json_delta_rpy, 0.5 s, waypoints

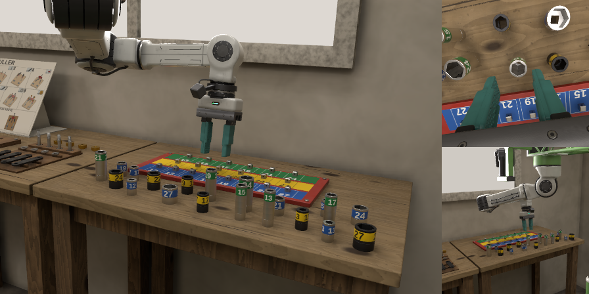R 637 -107 111, -13 0 -99, 0 100 0, 43. Base. Camera -248 -522 356, 88 40 -24, 42 -91 4

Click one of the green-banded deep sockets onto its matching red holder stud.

{"arm": {"position": {"x": -8.3, "y": 4.8, "z": -66.0}, "rotation": {"roll": -0.2, "pitch": -7.5, "yaw": 0.0}}}
